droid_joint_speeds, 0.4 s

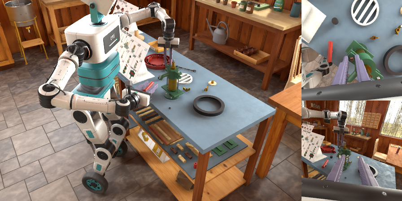R joints 65 81 -75 99 -10 62 -96, 443 -219 338, 16 98 -14, 99 -16 0, 40. L joints 99 55 -94 115 -84 91 158, 410 235 225, 0 0 -100, 99 15 0, 20. Torso joints 384. Base. Camera 785 -1251 1037, -26 77 -59, 95 31 -1

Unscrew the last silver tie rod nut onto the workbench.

[0.00, 0.00, 0.00, 0.00, 0.00, 0.00, 0.00, 0.69, 0.01, 0.00, -0.01, 0.00, 0.01, 0.00, -1.07, 0.84, 0.001, 0.000, 0.000, 0.000]
